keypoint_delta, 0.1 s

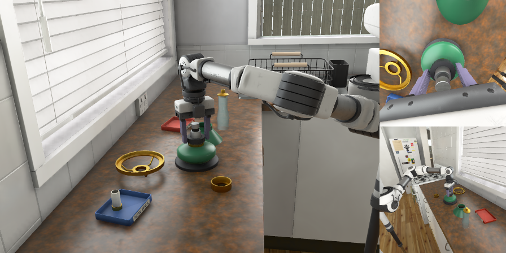R 1 428 1023, 0 100 0, 94 0 34, 62. Base. Camera 513, -1 36 93, 100 4 0

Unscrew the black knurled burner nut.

R500500500498500507503500492 B500500500
